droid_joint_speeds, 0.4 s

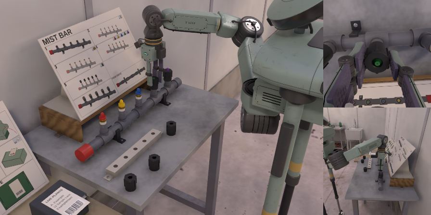R joints 63 115 -72 104 -61 100 51, 663 -38 129, 0 0 -100, 8 100 0, 35. Torso joints 577. Base. Camera -69 1019 798, 47 -71 -53, -83 -55 0

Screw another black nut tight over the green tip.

[0.00, -0.01, 0.00, 0.00, -0.01, 0.01, 1.94, 0.78, 0.000, 0.000, 0.000, 0.000]
